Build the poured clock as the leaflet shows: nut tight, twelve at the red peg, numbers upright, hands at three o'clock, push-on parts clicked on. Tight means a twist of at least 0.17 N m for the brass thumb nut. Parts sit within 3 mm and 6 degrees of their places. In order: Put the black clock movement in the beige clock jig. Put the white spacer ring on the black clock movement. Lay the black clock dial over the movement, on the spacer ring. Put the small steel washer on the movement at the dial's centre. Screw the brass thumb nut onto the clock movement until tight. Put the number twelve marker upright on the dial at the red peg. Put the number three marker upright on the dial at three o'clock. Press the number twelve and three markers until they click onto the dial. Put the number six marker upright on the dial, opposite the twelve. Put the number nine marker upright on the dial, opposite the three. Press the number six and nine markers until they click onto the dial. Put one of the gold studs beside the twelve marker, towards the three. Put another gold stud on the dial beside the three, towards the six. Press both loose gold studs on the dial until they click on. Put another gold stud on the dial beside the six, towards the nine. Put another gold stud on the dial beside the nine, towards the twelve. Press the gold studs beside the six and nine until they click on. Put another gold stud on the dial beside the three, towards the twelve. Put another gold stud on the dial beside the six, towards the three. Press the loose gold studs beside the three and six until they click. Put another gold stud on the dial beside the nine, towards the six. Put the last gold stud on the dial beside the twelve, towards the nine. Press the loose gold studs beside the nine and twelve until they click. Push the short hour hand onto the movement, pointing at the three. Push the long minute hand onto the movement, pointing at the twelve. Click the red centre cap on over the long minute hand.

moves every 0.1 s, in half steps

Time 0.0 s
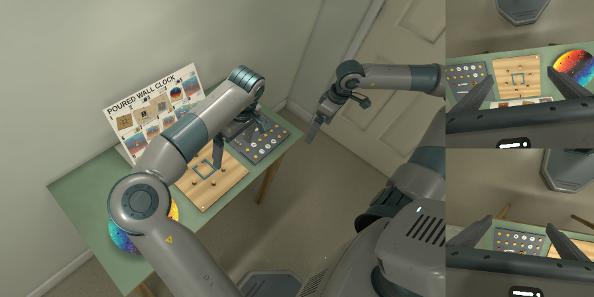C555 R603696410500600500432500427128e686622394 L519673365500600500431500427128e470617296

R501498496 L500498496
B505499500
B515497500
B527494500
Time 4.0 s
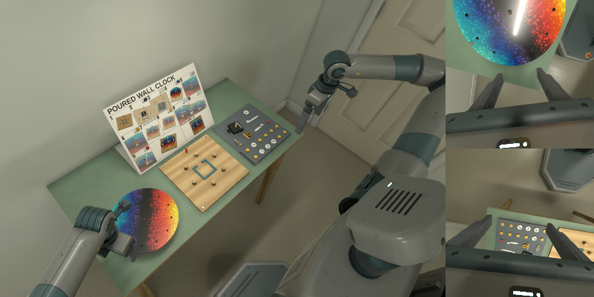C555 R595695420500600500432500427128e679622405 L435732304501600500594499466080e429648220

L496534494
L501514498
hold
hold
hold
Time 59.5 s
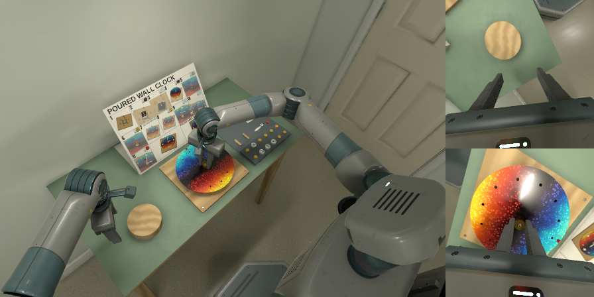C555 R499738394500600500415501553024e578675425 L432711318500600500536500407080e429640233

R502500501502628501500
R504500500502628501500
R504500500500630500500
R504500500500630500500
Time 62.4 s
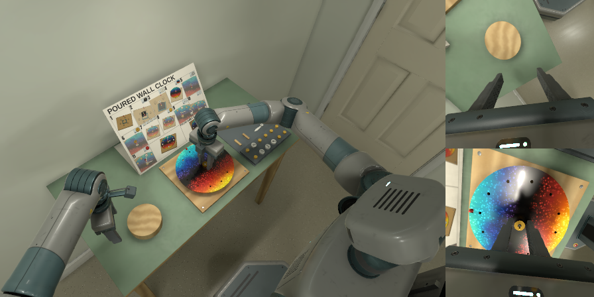C555 R499739394501600500583500444032e577685423 L432711318500600500536500407080e429640233

R503496499499384502500
R503498499500378500500
R503498499500376500500
R502498501500374500500
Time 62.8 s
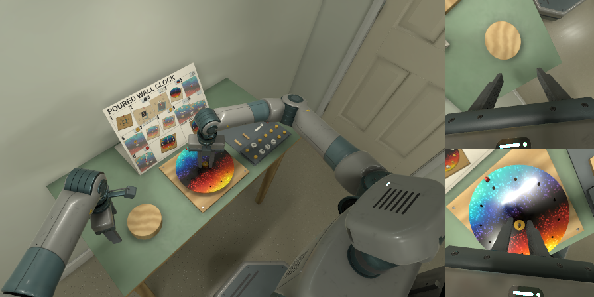C555 R499739394501600500599499513032e577682423 L432711318500600500536500407080e429640233

R502498501499374502500e500478504
R502498501499374502500
R503498499500374500500
R503498499500374500500
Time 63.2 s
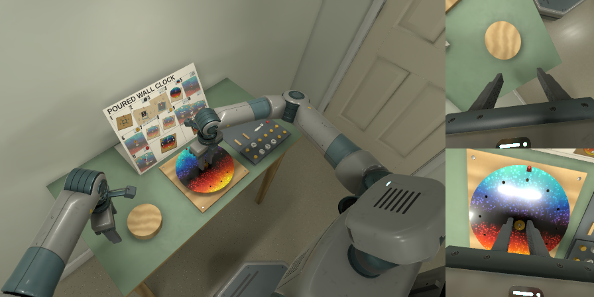C555 R499739394500600500562500579032e578678424 L432711318500600500536500407080e429640233

R503498499500374500500
R502498501498374499500
R502498501500374500500
R503498499500374500500
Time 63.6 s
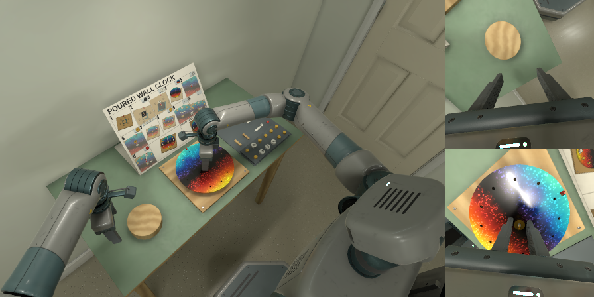C555 R499739395501600500489500599032e578676425 L432711318500600500536500407080e429640233

R503498499500374500500
R503498499498374499500
R502498501498376499500
R502498501500376500500
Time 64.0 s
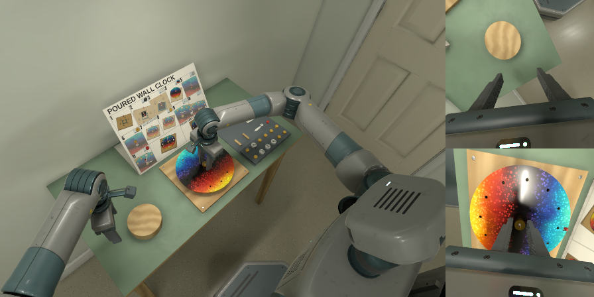C555 R499739394501600500423500563032e578674425 L432711318500600500536500407080e429640233

R502498501499374502500
R503498499499374502500
R503498499500374500500
R503498499500374500500
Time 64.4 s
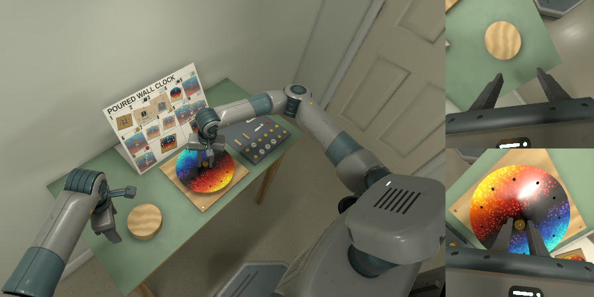C555 R499739394500600500400500492032e578672425 L432711318500600500536500407080e429640233

R503498499500374500500
R503498499500374500500
R503498499500384500500
R503498499500400500500
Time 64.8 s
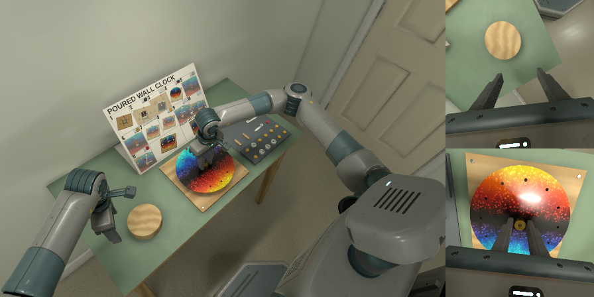C555 R499739394500600500434500425032e578671426 L432711318500600500536500407080e429640233

R502498501500428500500
hold
R502498501500486500500
hold
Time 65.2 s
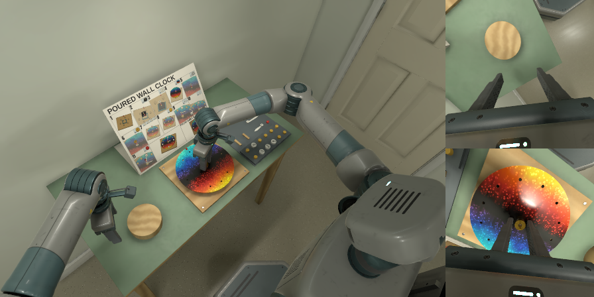C555 R499739395500600500461500408032e578670426 L432711318500600500536500407080e429640233

R503498499500500500478
hold
hold
hold
R503498499500514500500
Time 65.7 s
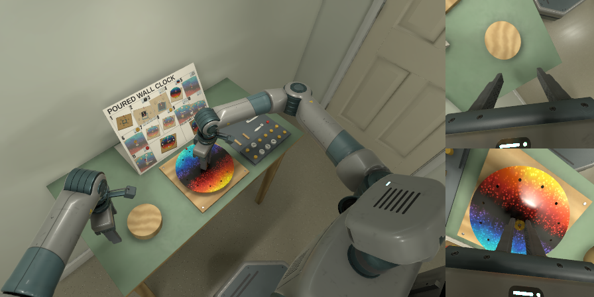C555 R499739394500600500461500408022e578670426 L432711318500600500536500407080e429640233

R503498499500538500500
R503498499500570500500
R503498499500598500500e498502499
R502498501500616500500
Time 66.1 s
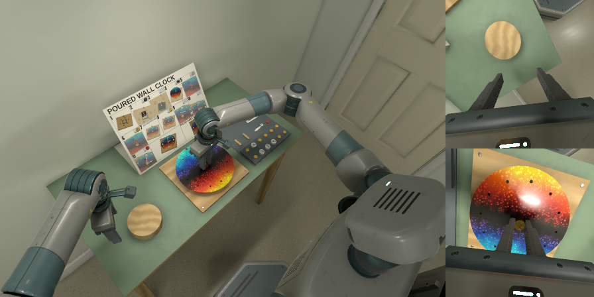C555 R499739394501600500431500428022e578671425 L432711318500600500536500407080e429640233

R502498501502624501500
R502498501502626501500
R502498501502628501500
R502498501502628501500
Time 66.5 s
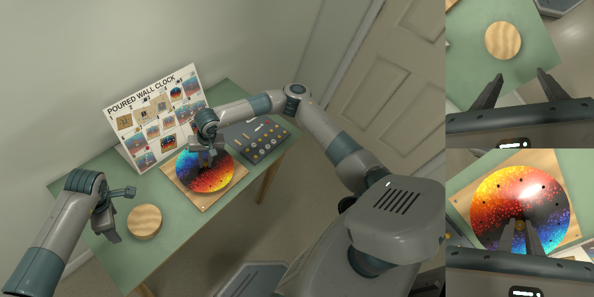C555 R499739394501600500401501486022e577672425 L432711318500600500536500407080e429640233

R504498501502628501500
R504498501502626501500
R504498501502626501500
R504498501500626500500
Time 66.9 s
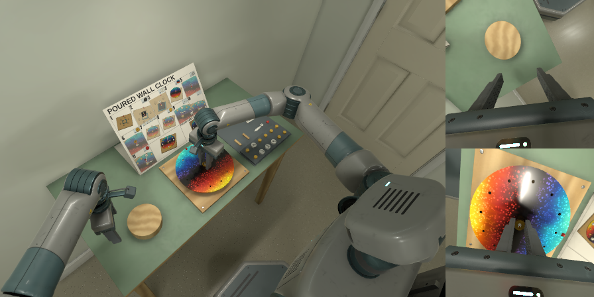C555 R498739394500600500426500567022e578674425 L432711318500600500536500407080e429640233

R504498500500626500500
R504498500500626500500
R504498500501628498500
R504498500501628498500
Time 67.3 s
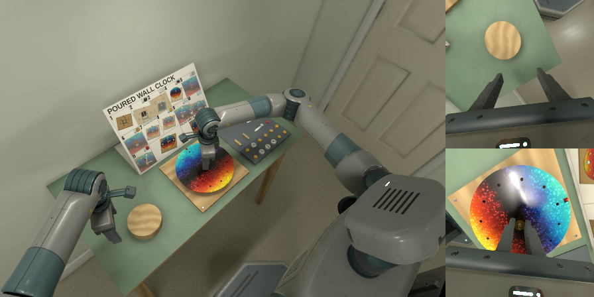C555 R498739394500600499485501599022e578677425 L432711318500600500536500407080e429640233

R504498500501628498500
R504498500501626498500e495510496
R504500500501626498500
R504500500501626498500
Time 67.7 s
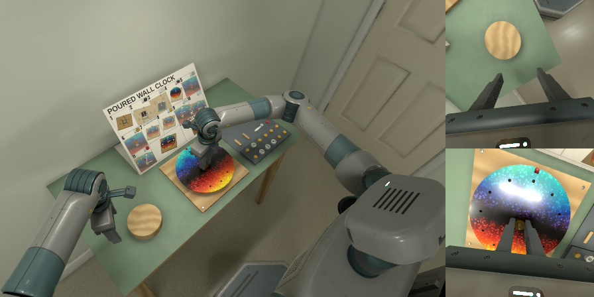C555 R498739394500600499559501581022e578679424 L432711318500600500536500407080e429640233

R504500500501626498500
R504500500501626498500
R503500499501626498500
R503500499501628498500
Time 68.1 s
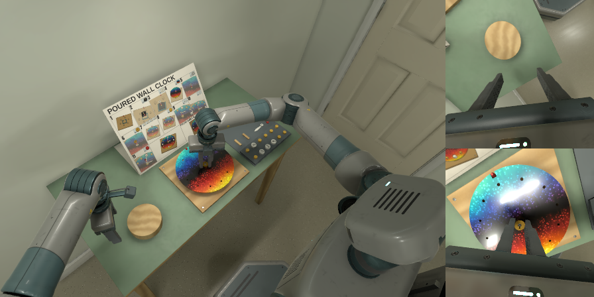C555 R499739394500600500600500507022e578682424 L432711318500600500536500407080e429640233

R503500499500628500500
R503500499500618500500
R503498499500600500500
R503498499498572499500
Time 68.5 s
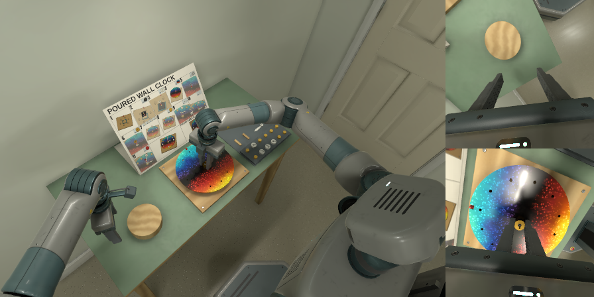C555 R499739394500600500579501439022e578685423 L432711318500600500536500407080e429640233

R502498501498540499500
hold
hold
hold
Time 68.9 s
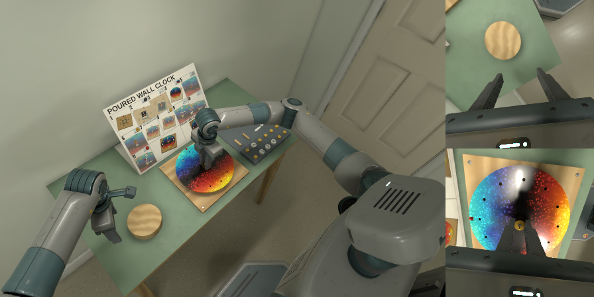C555 R499739394500600500567500426022e578686422 L432711318500600500536500407080e429640233

R503500499500500500510
hold
hold
hold
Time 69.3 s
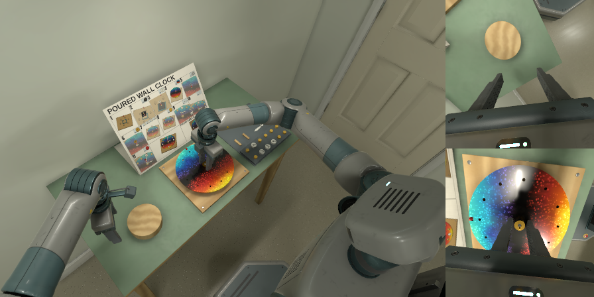C555 R499739394500600500567500426032e578686422 L432711318500600500536500407080e429640233

R503498499500494500500
R503498499500472500500
R502498501500442500500e497484503
R502498501500408500500
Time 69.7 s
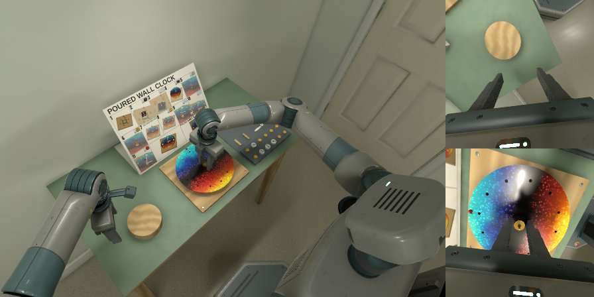C555 R499739394500600500582500442032e578685423 L432711318500600500536500407080e429640233

R502496501500384500500
R503496499500372500500
R503498499499366502500
R502498501499364502500
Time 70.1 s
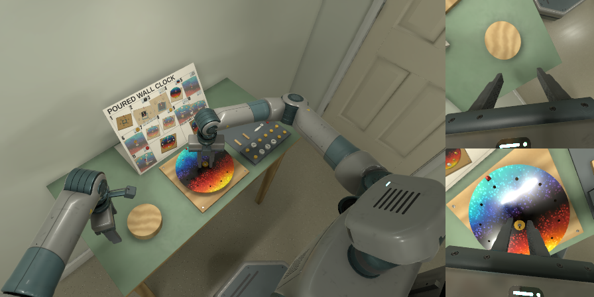C555 R499739394500600500599500517032e578682424 L432711318500600500536500407080e429640233

R502498501500364500500
R503498499500364500500
R503498499500366500500
R503498499499366502500
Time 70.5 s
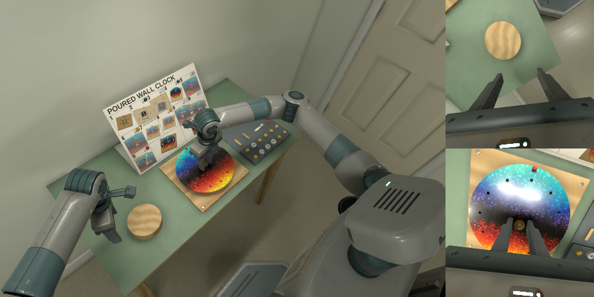C555 R499739394501600500554500584032e578679424 L432711318500600500536500407080e429640233

R503498499499364502500
R503498499500364500500
R502498501500364500500
R502498501500364500500
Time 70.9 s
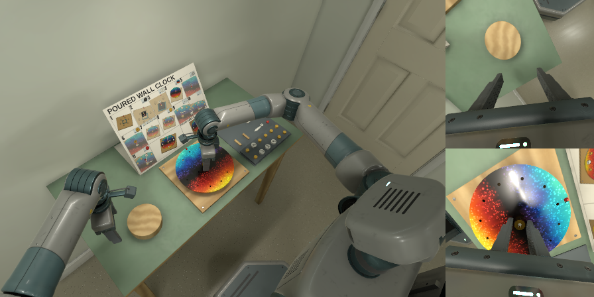C555 R499739394500600500484500599032e578676425 L432711318500600500536500407080e429640233

R502498501500364500500
R503498499500366500500
R503498499500366500500
R503498499498364499500
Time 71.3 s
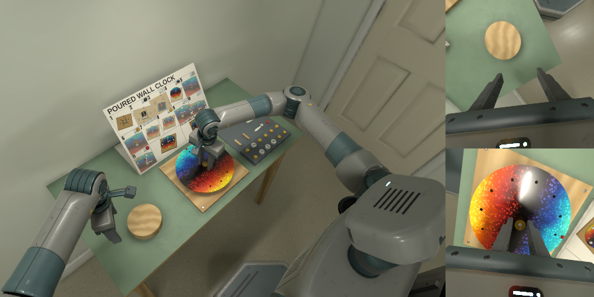C555 R499739394500600500417500555032e578674425 L432711318500600500536500407080e429640233

R502498501498364499500
R502498501500364500500
R503498499500366500500
R503498499500364500500e496484500
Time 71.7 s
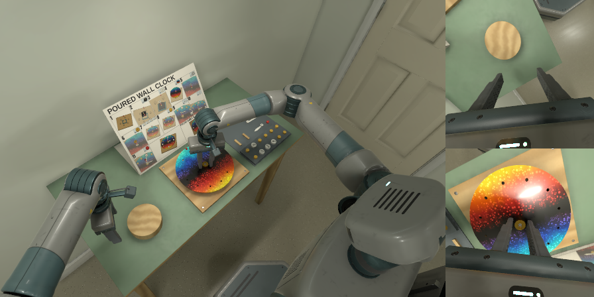C555 R499739394500600500406500465032e578672425 L432711318500600500536500407080e429640233

R503498499500364500500
R502498501500364500500
R503498499500368500500
R503498499500384500500
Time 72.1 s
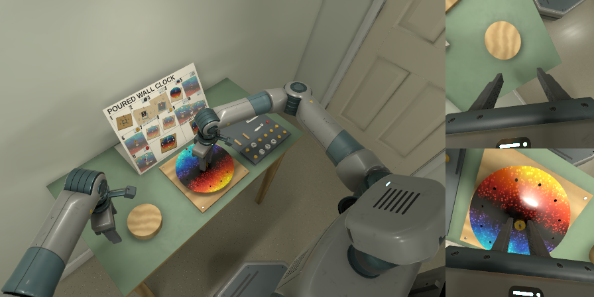C555 R499739394500600500462500408032e578670426 L432711318500600500536500407080e429640233

R503498499500406500500
R502498501500442500500
R502498501500472500500
hold
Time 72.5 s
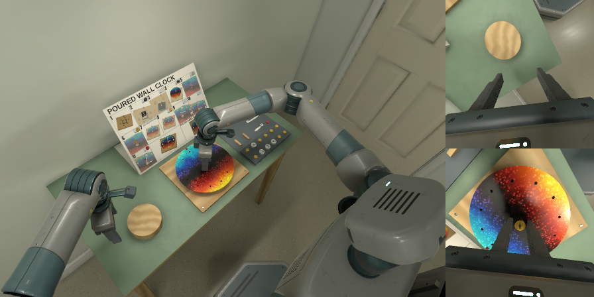C555 R499739395500600500495500400032e578669426 L432711318500600500536500407080e429640233

R503498499500498500478
hold
hold
hold
R503498499500506500500
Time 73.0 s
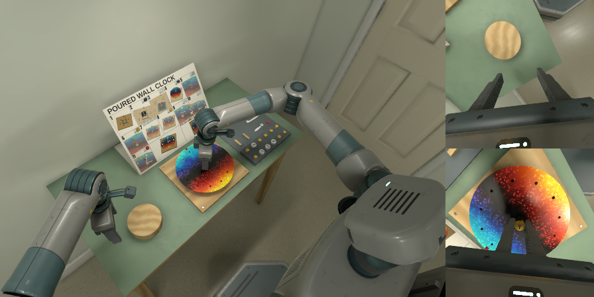C555 R499739394501600500496500400022e578669426 L432711318500600500536500407080e429640233

R503498499500528500500
R503498499499558502500
R503498499499592502500
R502498501499616502500
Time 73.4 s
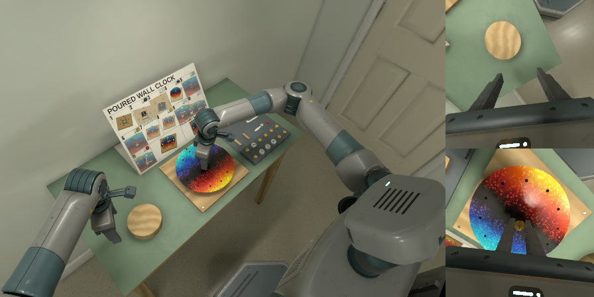C555 R499739394500600500466500406022e578670426 L432711318500600500536500407080e429640233

R502498501500630500500
R502498501500634500500
R502498501500634500500
R502498501502636501500e498504499
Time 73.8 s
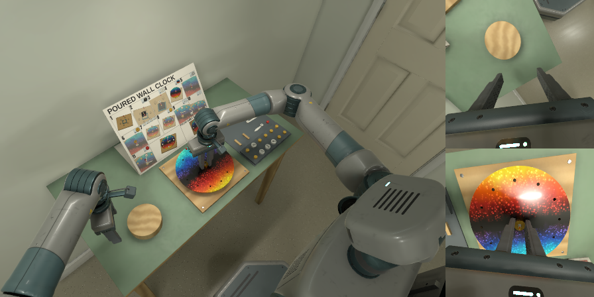C555 R499739394500600500409500459022e578672425 L432711318500600500536500407080e429640233

R502498501502636501500
R502498501502636501500
R504498501500636500500
R504498501500636500500
